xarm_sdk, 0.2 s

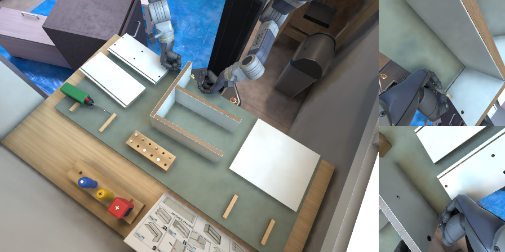R 328 -38 71, -4 86 -50, 35 -46 -82, 0, tips 21 44 80, 18 47 124, 6 43 74, -10 40 67, -23 39 59. L 317 37 66, 5 -96 -26, -32 -26 91, 5, tips 18 -33 105, 18 -62 108, 6 -45 63, -10 -43 56, -22 -42 51. Base. Camera 786 240 840, -33 -14 -93, -55 83 7
right.set_servo_cartesian([327.8, -38.5, 70.7, -121.5, -16.6, 12.9])
right.set_gripper_position(0)
right.move_thumb(21.3, 44.1, 80.2)
right.move_index(17.6, 47.2, 124.4)
right.move_middle(5.9, 43.2, 73.6)
right.move_ring(-9.6, 40.1, 66.6)
right.move_little(-22.6, 38.6, 59.4)
left.set_servo_cartesian([316.6, 36.9, 65.7, 105.9, -18.8, -2.1])
left.set_gripper_position(48)
left.move_thumb(18.3, -32.9, 105.3)
left.move_index(18.4, -61.9, 107.5)
left.move_middle(6.5, -44.8, 63.3)
left.move_ring(-10.2, -43.1, 56.5)
left.move_little(-22.1, -42.2, 51.0)
base.move(0.0, 0.0, 0.0)

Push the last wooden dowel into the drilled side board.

right.set_servo_cartesian([328.0, -38.6, 70.3, -121.4, -16.6, 12.8])
right.move_thumb(21.3, 44.1, 80.0)
right.move_index(17.5, 48.1, 124.9)
right.move_middle(6.9, 44.2, 74.6)
right.move_ring(-9.6, 40.2, 66.5)
right.move_little(-22.3, 38.3, 60.0)
left.set_servo_cartesian([318.0, 49.5, 76.0, 105.7, -18.8, -2.0])
left.set_gripper_position(52)
left.move_thumb(18.3, -32.8, 105.3)
left.move_index(18.5, -62.5, 109.2)
left.move_middle(6.5, -44.8, 65.3)
left.move_ring(-10.2, -42.1, 57.5)
left.move_little(-21.6, -41.7, 51.3)
base.move(0.0, -0.1, 0.0)
